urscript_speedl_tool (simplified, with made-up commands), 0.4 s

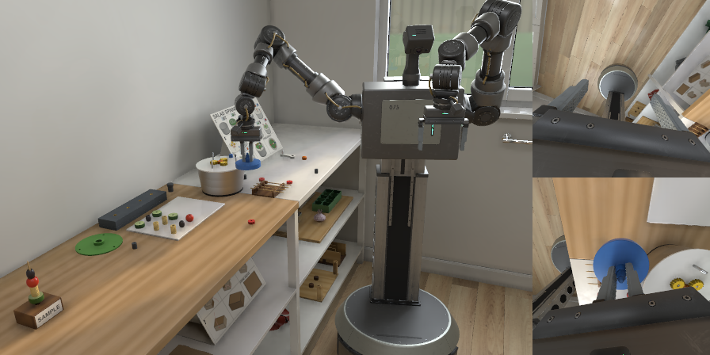R -95 569 1768, 0 100 0, -99 0 14, 17. L 515 443 1422, 0 100 0, -99 0 17, 110. Base. Camera 743, -1 34 94, 100 4 0

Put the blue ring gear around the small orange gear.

right: speedl(in_tool([-0.145, 0.171, -0.061, -0.01, -0.01, -0.27]), a=5)
right: rq_move(254)
left: speedl(in_tool([0.000, 0.000, 0.000, 0.00, 0.00, 0.00]), a=5)
left: rq_move(0)
set_base([0.000, 0.000, 0.000])
